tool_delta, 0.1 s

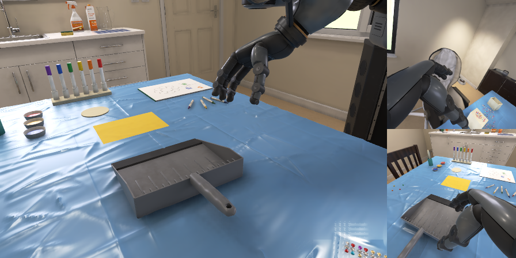R 79 166 496, -38 83 -41, -59 13 80, 80, tips 16 -2 124, 28 95 125, 6 95 125, -17 95 121. L 657 10 308, -82 49 -28, -23 18 96, 96, tips 17 13 122, 29 -106 124, 6 -107 125, -18 -107 121. Camera 352, -2 44 90, 100 4 0

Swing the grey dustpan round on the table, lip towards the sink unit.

done
